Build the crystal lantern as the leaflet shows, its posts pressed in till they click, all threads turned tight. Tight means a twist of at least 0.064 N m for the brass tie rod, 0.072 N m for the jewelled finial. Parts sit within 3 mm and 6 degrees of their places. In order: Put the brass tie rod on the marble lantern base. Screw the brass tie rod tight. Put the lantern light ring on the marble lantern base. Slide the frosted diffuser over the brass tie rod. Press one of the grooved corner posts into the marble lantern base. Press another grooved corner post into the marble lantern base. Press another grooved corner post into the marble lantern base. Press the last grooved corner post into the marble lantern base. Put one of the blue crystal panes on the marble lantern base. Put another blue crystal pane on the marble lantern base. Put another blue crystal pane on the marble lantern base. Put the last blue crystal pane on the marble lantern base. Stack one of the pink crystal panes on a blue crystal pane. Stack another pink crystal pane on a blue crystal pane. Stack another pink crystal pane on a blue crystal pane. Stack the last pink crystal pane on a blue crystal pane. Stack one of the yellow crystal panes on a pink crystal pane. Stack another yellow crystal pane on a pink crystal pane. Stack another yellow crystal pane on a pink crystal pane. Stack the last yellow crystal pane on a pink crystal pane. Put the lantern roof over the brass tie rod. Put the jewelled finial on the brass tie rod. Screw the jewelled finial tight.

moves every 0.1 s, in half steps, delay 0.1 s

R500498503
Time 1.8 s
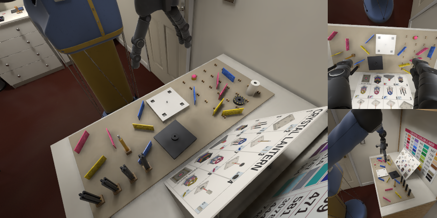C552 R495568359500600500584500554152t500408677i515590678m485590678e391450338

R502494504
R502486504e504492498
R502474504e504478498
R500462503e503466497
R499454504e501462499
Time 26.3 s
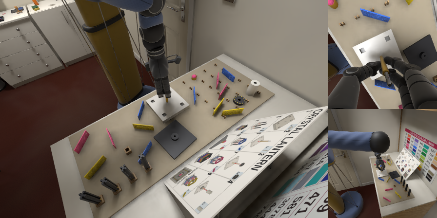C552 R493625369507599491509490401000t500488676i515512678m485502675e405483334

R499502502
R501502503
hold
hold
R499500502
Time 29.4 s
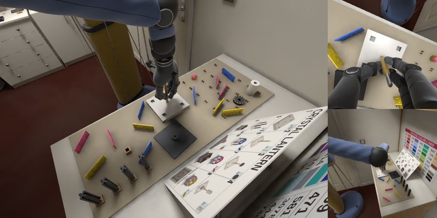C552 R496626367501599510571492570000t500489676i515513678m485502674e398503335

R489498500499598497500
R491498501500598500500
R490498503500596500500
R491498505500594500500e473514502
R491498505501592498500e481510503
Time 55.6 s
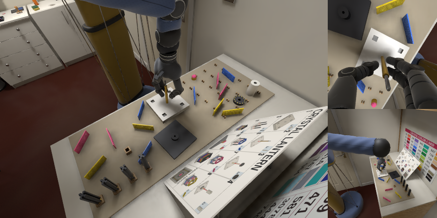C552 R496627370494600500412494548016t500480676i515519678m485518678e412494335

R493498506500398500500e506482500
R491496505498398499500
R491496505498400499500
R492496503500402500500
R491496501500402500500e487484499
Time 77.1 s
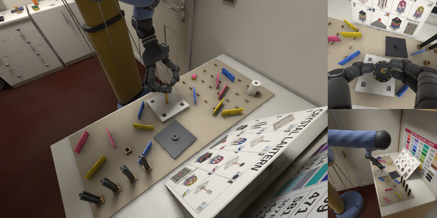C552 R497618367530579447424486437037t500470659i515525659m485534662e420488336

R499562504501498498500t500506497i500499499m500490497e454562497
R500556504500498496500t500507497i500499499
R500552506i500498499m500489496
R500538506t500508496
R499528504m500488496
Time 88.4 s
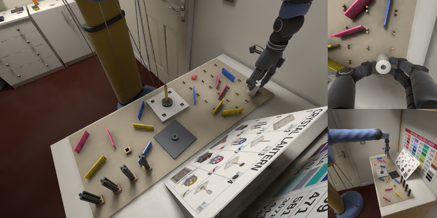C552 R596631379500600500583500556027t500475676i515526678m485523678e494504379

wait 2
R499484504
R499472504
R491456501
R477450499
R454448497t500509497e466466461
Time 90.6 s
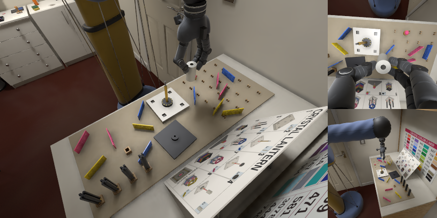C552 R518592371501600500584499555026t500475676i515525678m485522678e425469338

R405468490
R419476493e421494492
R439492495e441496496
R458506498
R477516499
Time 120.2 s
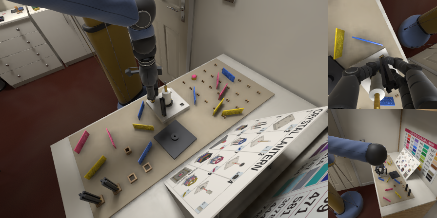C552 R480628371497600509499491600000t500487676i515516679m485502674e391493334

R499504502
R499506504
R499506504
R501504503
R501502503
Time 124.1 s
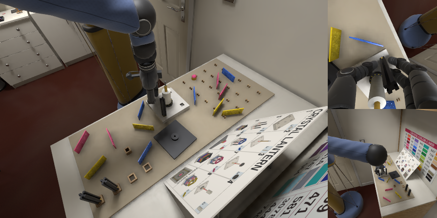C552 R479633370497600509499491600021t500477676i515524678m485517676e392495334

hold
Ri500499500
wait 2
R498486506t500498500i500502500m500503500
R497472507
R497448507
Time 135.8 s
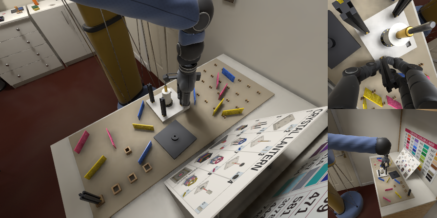C552 R514631363496599511499489599000t500487676i515516679m485502674e422497337

R501502503t500517492i500477489m500493497
R501506503t500523488i500472486m500489494
R499508504
R499508504i500471486m500492496
R499508502t500522489
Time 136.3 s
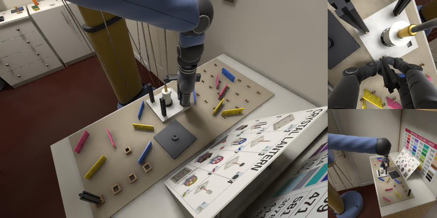C552 R514632363496599511499489599000t500488675i515516678m485497672e422498337

R499512502
R499514502
R499514504
Rt500525486i500475489
hold
hold
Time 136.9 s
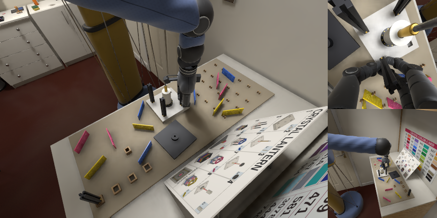C552 R514633363496599511499489599000t500489675i515516678m485497672e423498337

R499512504
hold
hold
R499502504
R499496504
R499494504
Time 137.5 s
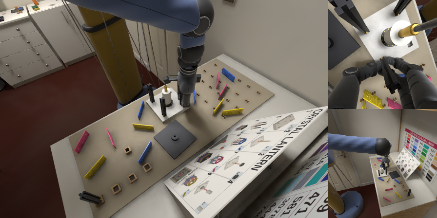C552 R514633363496599511499489599000t500489674i515517678m485497672e423498337

R499490504
hold
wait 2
R499494504
R499498504t500519491i500480492m500494497
Rt500506497i500493498m500498499
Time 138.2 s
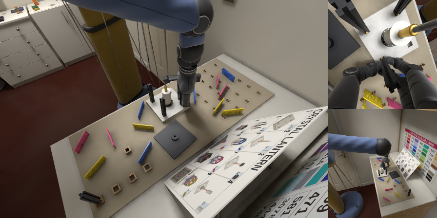C552 R514632363496599511499489599000t500489675i515517679m485497672e422498337

Rt500499500i500501500m500501500
Rt500498500i500502500m500502500
Rt500497500i500503500m500504501
Rt500497500i500504500m500505501
Rt500493501i500507500m500517504
Rt500493501i500504500m500519505
Ri500499499m500521505
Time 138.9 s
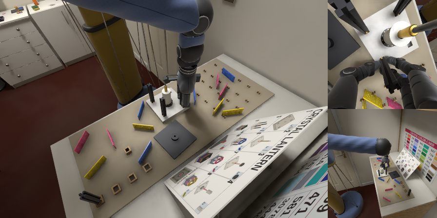C552 R514632363496599511499489599011t500482676i515524679m485507674e422498337

Rt500497500m500511503
hold
Rt500499500
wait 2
R498486506t500497500i500502500m500502500
R497472507
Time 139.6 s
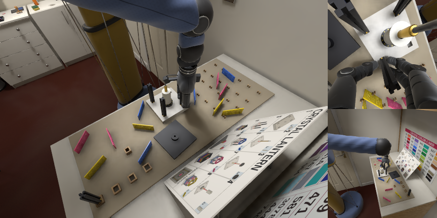C552 R514632363496599511499489599022t500477676i515522678m485522678e422498337

R499446508
R500428506e491462496
R499420502
R501424503
R499432502
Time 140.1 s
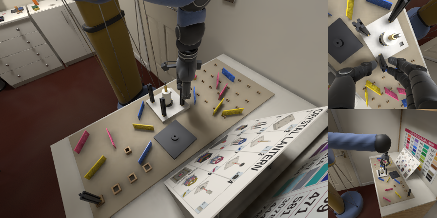C552 R513617364497599510499490599027t500475676i515524678m485524678e419490336

R498438499e491468496
R488450487e486458497
R474462473e477452497
R455474450498498499500e457464496
R439486431e434486493
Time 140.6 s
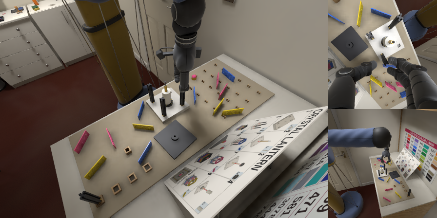C552 R510604359497599510499490599027t500475676i515524678m485524678e414480335

R431490414e429494493
R427498413499500502500
R428496411497498501500
R427502413
R428496411
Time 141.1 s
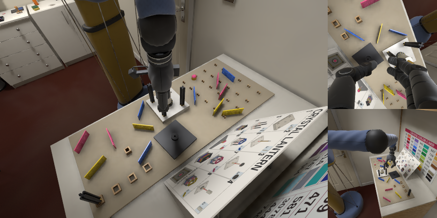C552 R491603336497599509497490600027t500475676i515524678m485524678e396477334

R427496413e441500502
R426496410496498500500e445496504
R428496411e449502503
R428494411e460504503
R426498410e466502504
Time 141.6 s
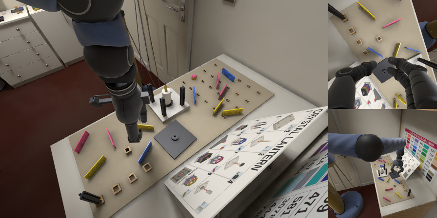C552 R472603312497600508497492600027t500475676i515524678m485524678e379477335

R428498411497498501500
R430496412
R425496412496498500500
R427496413e484506502
R430498416e491510501
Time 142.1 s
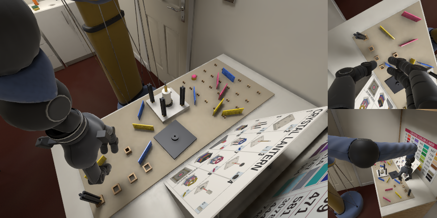C552 R452603288497600507495492600027t500475676i515524678m485524678e369478336

R440500424
R449508439497498501500
R463514457
R479516477
R491514490
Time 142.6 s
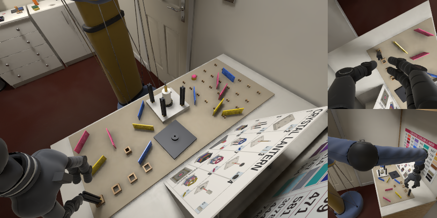C552 R438606271497600507494493600027t500475676i515524678m485524678e367480336

R496510499
R497506501
R499500504498500499500
hold
hold
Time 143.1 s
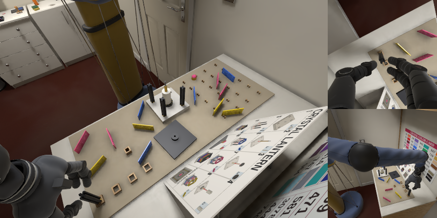C552 R437609269497600506494494600027t500475676i515524678m485524678e367482336

hold
hold
R503508503500502500500
R503522503500504500500
R501546503
R499562504
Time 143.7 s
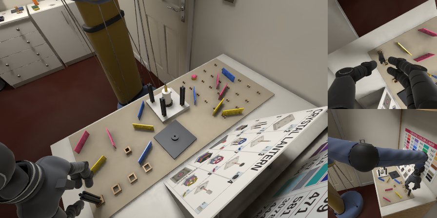C552 R438611269497600506495493600027t500475676i515524678m485524678e368483336

R499572504
R499566504t500502500i500498500m500498500e533534494
R499554504t500503499i500497499m500497499e529528497
R500540504t500502500i500498500m500498500e525526497
R499526502t500504499i500497499m500497499e522520498
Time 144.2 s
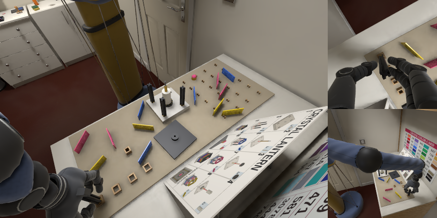C552 R438629269496600507496493600024t500476676i515522678m485522678e374490335

R500514500t500500501i500500501m500500501
R502506501t500503499i500497499m500497499
R501500503t500499501i500501501m500501501
Ri500501500m500501500
Rt500502501i500497501m500497501
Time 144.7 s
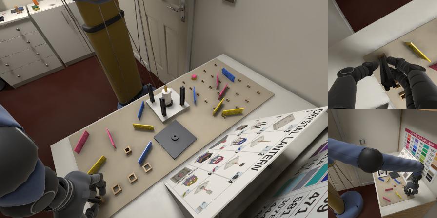C552 R438634269497600506496494600019t500479676i515520678m485520678e376492335

Rt500504500i500495500m500495500
Rt500505500
Rt500505500i500494500m500494500
Rt500505500i500495500m500495500
Rt500501500i500499500m500495500
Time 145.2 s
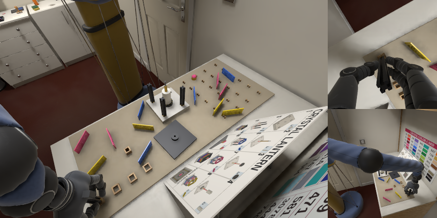C552 R438634269497600506496494600011t500482677i515516678m485516678e376492335

Rt500499500m500494500
Rm500495500
Rt500504499i500496499m500498499
Rt500510496i500492497m500496497
Rt500512495i500490496m500495496
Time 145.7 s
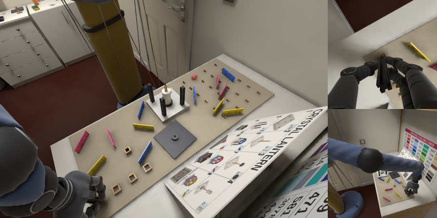C552 R438634269497600506496494600007t500483677i515516679m485508678e376492335

Ri500490496m500496498
Ri500489496m500497499
Ri500488496
hold
Rt500509497
Ri500487495m500499500
R500494504i500486495
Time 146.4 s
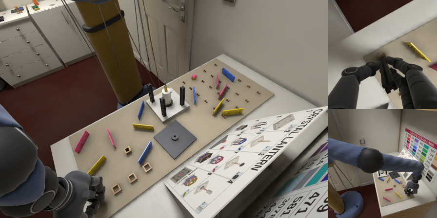C552 R438634269497600506496494600001t500487676i515516679m485503675e376492335

R500482504t500510496
R499468504i500485494m500498499
R501454507
R505444515500496500500t500511495i500484494
R514442534500488500500
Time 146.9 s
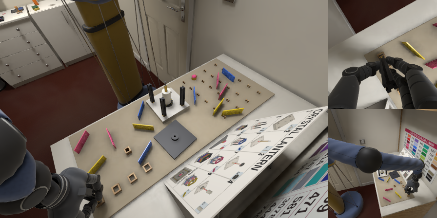C552 R438627269497600506495494600000t500487676i515516679m485502675e374490335

R526446553500480500500t500512495m500498499
R540448578500472500500i500483494
R546450594500466500500
R550454602500464500500e497476501
R551456604502462501500e509478499
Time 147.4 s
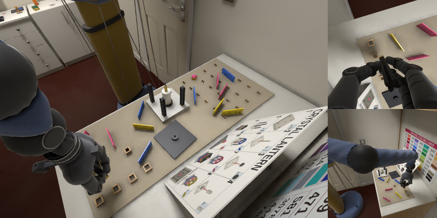C552 R448614287496600504472495596000t500488676i515517679m485502674e366483336

R551456604502462501500e513478499
R551458604503462499500
R553458605504462500500
R553460605504462501500
R555462606502460501500e541480495
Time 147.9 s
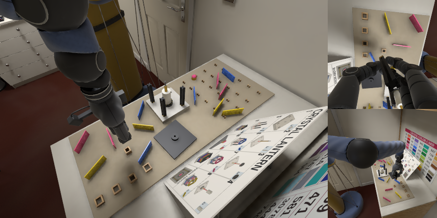C552 R461603313495600503441495581000t500488676i515517679m485502674e367477336

R552464607502460501500e543478496
R552466607504462501500e545482494
R551468609504462501500e553486496
R553470610504460501500e560480496
R553474610502460501500t500510496i500482492e570484498
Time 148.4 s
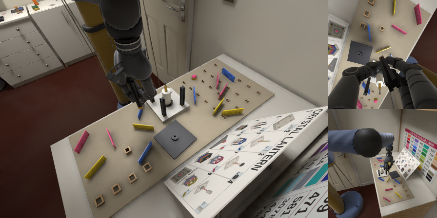C552 R475595341494600502417494555000t500488676i515517679m485502674e379472335

R554478608502460501500e572484498
R555484610504460500500e581488502
R554498608504462501500e587494503
R553514605502462501500e593504505
R545536593502466501500e590516508
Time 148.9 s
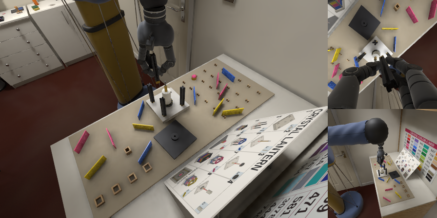C552 R490592369492600500403492521000t500487676i515516679m485502674e401467335

R537552579504472500500e578528510
R528566561504478500500
R518576546503484499500
R513580531501490498500
R509582521501494498500
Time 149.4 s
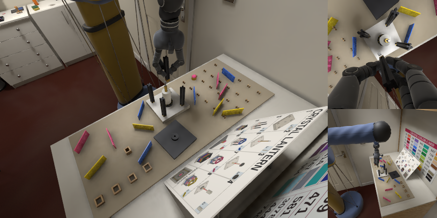C552 R499610385491600500400491500000t500487676i515516679m485502674e422474337

R505574515501496498500e521544502
R501562509e515540500
R500540504e507526499
R499528504e501526498
R502510501
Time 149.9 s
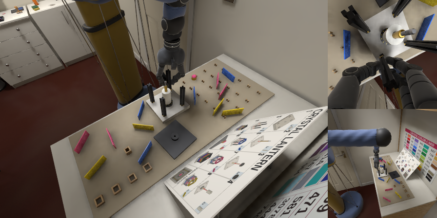C552 R500626387491600500400491497000t500487676i515516679m485502674e429485338

R499506504
hold
R499498504
hold
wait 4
R501496503495502502500
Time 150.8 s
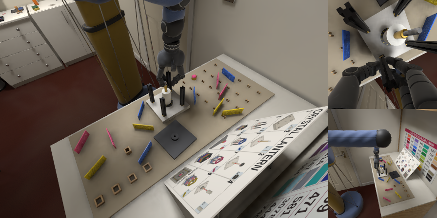C552 R500628387492600500400492497000t500487676i515516679m485502674e428487338

R501498503492502503500
R503498503495502502500
R501500503
R499500502
R499502504
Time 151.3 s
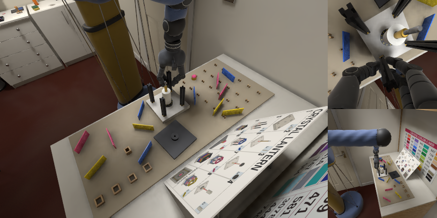C552 R500628387490600497400490499000t500487676i515516679m485502674e432487339

R499504504
R500506504
R501506503
R499504502
hold
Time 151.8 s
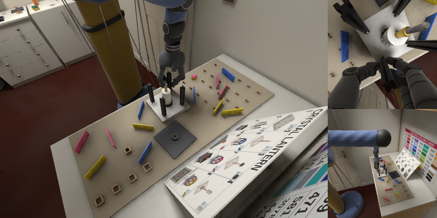C552 R500630387490600497400490499000t500487676i515516679m485502674e432488339

hold
hold
R500502504t500517492i500476489m500493496
R500506504t500523488i500472486m500489494
R499508502m500489494
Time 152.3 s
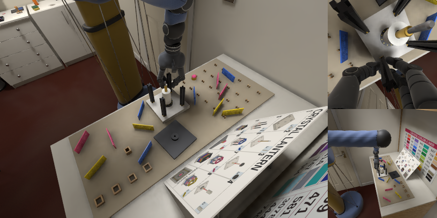C552 R500631387490600497400490499000t500487676i515516679m485500673e432488339

R499508502t500523488i500471485
R499508502i500471486
R499512504t500522489
R499514504
R499514504
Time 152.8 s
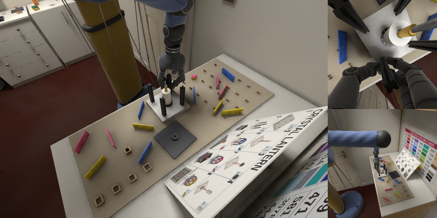C552 R500633387491599497400490499000t500489675i515516678m485498673e433490339

R499512502t500525486i500474489
hold
hold
hold
R497502503
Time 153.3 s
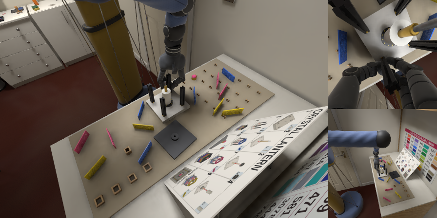C552 R500633387490599497400490499000t500490674i515517678m485499673e433490339

R497494503
R497492501
R497490503500500500500
hold
R499492502
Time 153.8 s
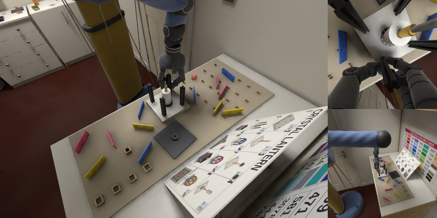C552 R500632387490599497401490499000t500489675i515517679m485498673e433490339

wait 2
R499494502
R499496502t500519491i500480492m500493497
R499496502t500506497i500493498m500498499
Rt500499500i500501500m500501500
Rt500498500i500502500m500502500
Rt500498500i500503500m500504500
Rt500497499i500504499m500505500
Rt500491500i500506499m500515503
